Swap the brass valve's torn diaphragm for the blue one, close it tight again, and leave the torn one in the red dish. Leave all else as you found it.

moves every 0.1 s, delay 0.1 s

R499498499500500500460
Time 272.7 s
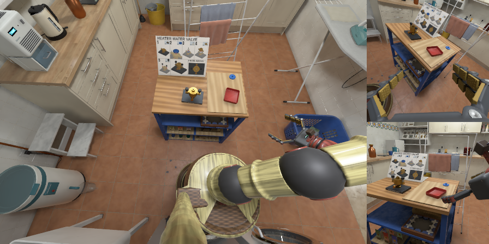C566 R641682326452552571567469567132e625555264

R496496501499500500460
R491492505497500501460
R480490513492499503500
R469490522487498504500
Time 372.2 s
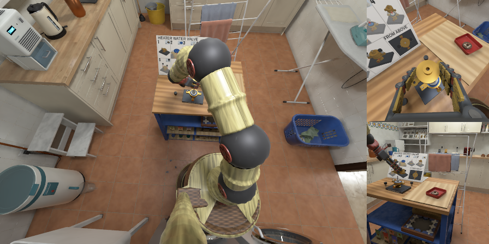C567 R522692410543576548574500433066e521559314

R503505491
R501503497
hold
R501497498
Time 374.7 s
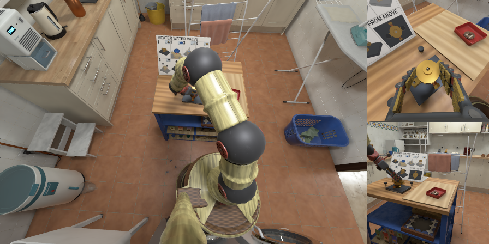C567 R523709407544577547573500432066e518570320

hold
hold
R501499499500500501512
R502498499500500501515
hold
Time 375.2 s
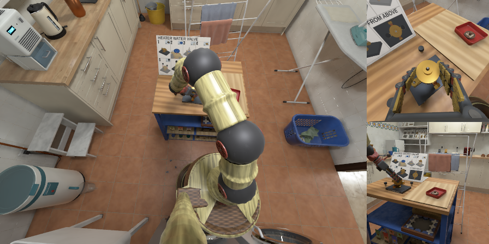C567 R523709408544577547573500432066e518570320

hold
R501498498
hold
hold
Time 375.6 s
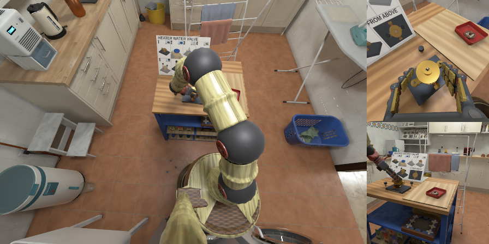C567 R523709408544577547573500432081e518569320

R501497499
R501490499
R501480499500500500460
R499470499499499500460
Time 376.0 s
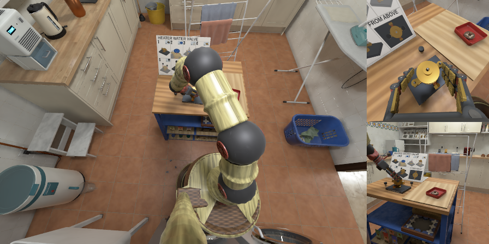C567 R523706407544577547573500432081e519567318

R496466500497498501460
R485472502491494504500
R473484505485489507500
R464498507481485509460
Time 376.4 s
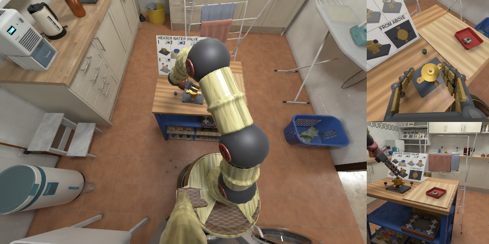C567 R516695409536584541579496438072e520559317

R461507508479483510462
R459515508478481511500
R458521508478480512500
R461526506480481512500
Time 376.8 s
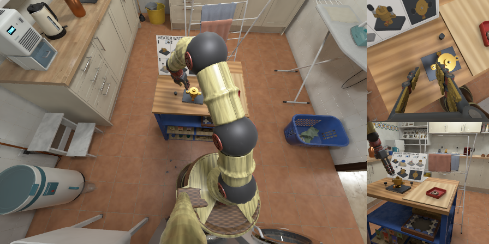C567 R500701411516597520592492462037e519563325

R466527505484484512500
R475526503488488510500
R483524501492491507500
R491520500495495504500
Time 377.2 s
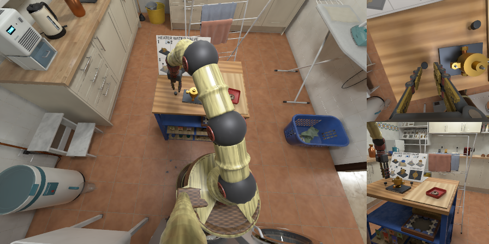C567 R488713413502600501598499481034e518576334

R496514499498497502500
R499507499
R501502499500500501500
R501499500
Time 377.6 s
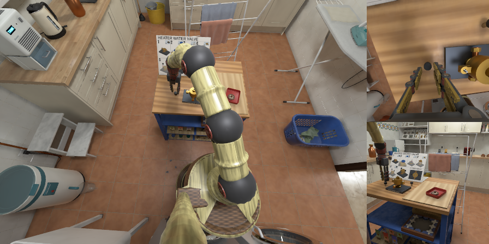C567 R487717413500600500598500483034e517580336

hold
hold
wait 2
R501505498
R501512498
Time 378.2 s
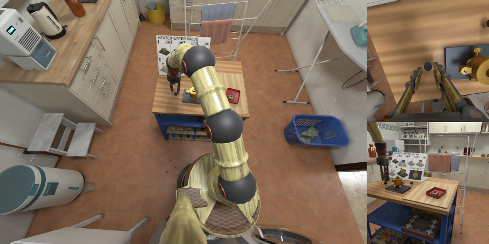C567 R487717413500600500598500482034e517581337

R501516498
R501512500501500500481
R501507499
R501502499
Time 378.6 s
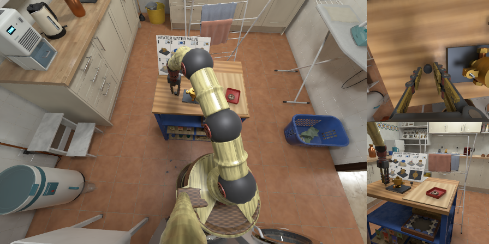C567 R487723413500600500598500482034e517585338

hold
hold
hold
hold
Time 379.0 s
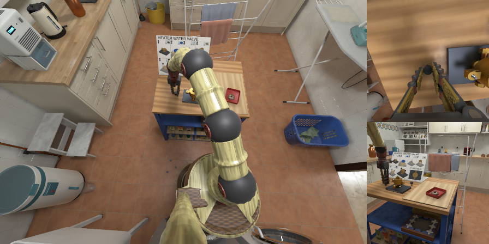C567 R487724413500600501598500482026e516585338

hold
hold
R501490498500499500500
R502480498500498500500
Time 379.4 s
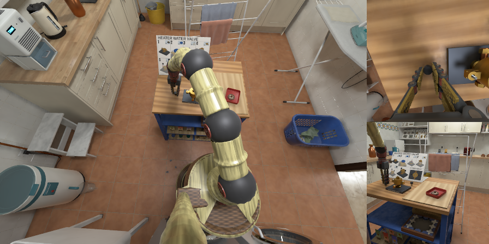C567 R487724413500600500598500482025e517584338

R507465498500496500500
R514456497499495500500
R524451496500494501500
R533455493500494500500
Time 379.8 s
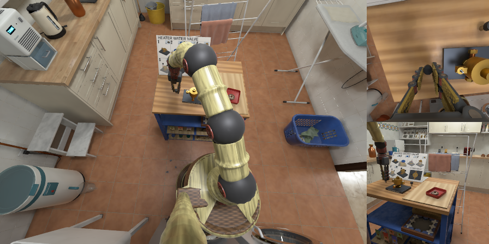C567 R491710413500600501599500488025e521572333

R539465492499494500500
R539477492499495499500
R533492494499496499500
R525502495499497499500
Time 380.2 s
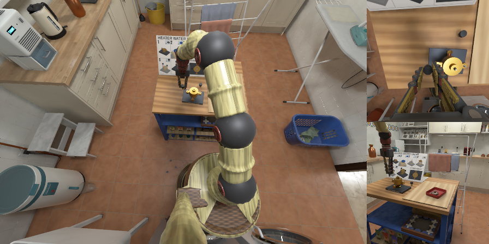C567 R505698410500600501600500496025e529563330

R515507496499498500500
R507507498500498500500
hold
R501500499
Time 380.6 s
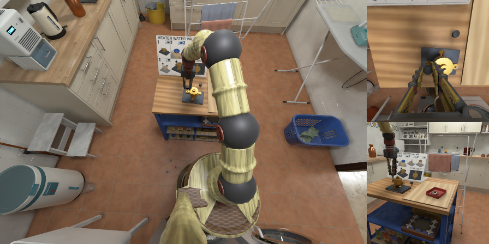C567 R511701409500600500600500499025e531564330

hold
hold
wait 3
R502500498
R503502497
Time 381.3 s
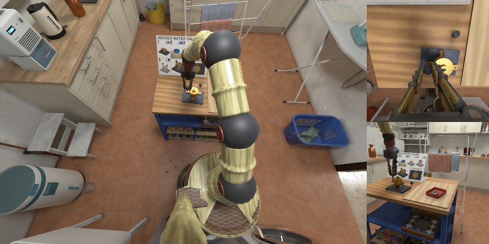C567 R511701409500600500600500499025e531564330

R503503498
R502503499
R501503499
R501504498500502500500
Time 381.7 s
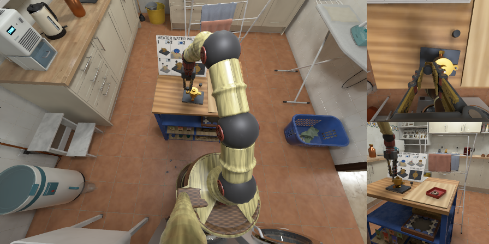C567 R511703409500600500600500499025e531565331

R501502498500513500500
R501500499500526500500
R502499499500541500500
R502499499500551500500
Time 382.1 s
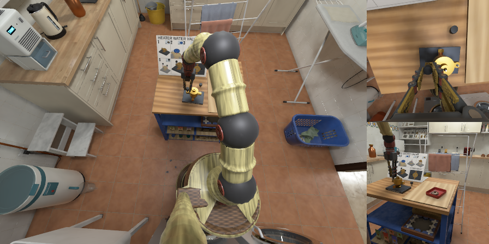C567 R511704409500600500597500475025e531566331

R502499499500557500500
R502499498500558500500
R502499498500558500500
R502499498500558501500
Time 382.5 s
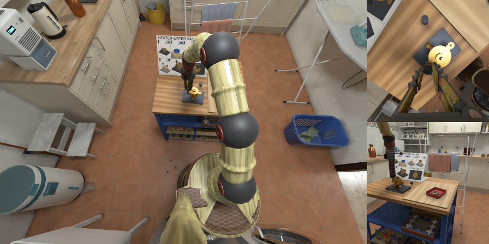C567 R511704409500600500550500413025e531566331

R503499498500559501500
R503499498500559500500
R503499497500558500500
R503499497500558500500
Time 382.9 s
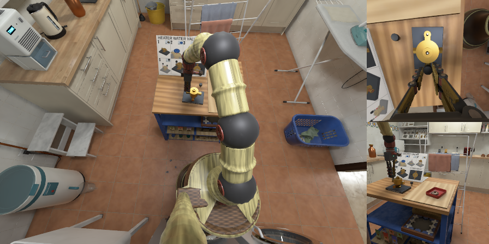C567 R511704409500600500470500405025e531566331

R503499497500558500500
R502499496500558500500
R502499496500558500500
R502499496500559500500
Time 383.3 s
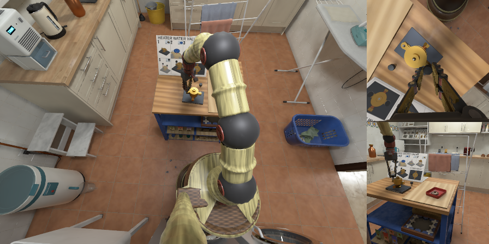C567 R511704409500600501410500457025e531566330

R502499496499559500500
R502499496499558500500
R501499496499558501500
R501499496499558501500
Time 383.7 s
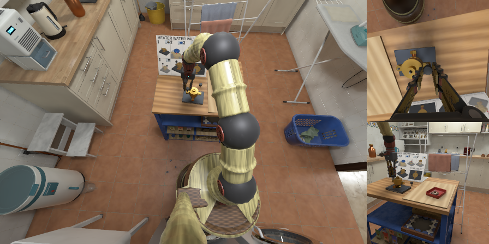C567 R511704409500600501407500537025e531566330

R501499496500558501500
R501499496500558501500
R500499497500558501500
R500499497500559501500
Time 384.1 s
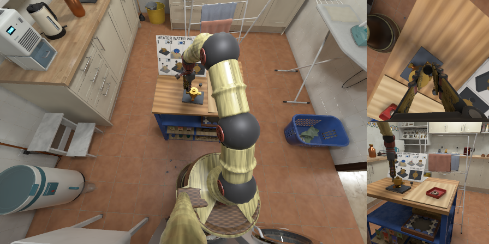C567 R511704409501600500464500593025e531566330

R500499497500559501500
R500499497501558501500
R500499498501558501500
R500499498501556501500
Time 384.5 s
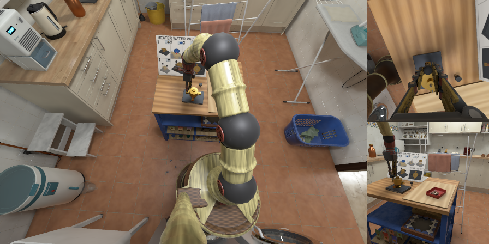C567 R511704409500600500554500584025e531567331

R500499498501548501500
R501499498500536501500
R501499498500520500500
R501499499500508500500
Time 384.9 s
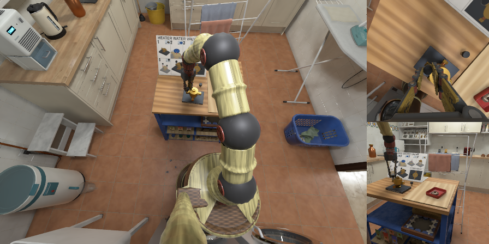C567 R511704409500600500588500547025e531567331

hold
hold
R501499499500499500510
R501499499500499500509
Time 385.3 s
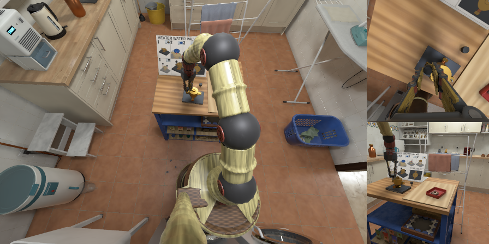C567 R511704409500600500590500544025e531567331

Re498501506
hold
hold
R501497499
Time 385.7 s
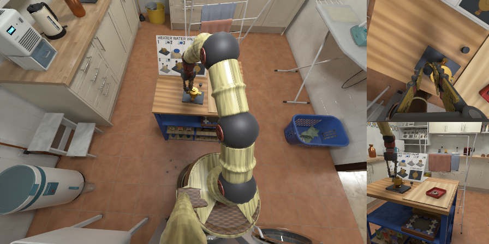C567 R511705409500600500589500545034e531566331

R501497498500498500500
R501497498500488500500
R501498499500474500500
R501498500501459500500
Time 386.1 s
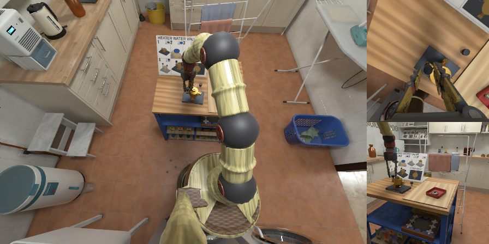C567 R511704409500600500580500560034e531566331

R501498499500448500500
R501498499500443500500
R501498499500441500500
R501498499500441500500
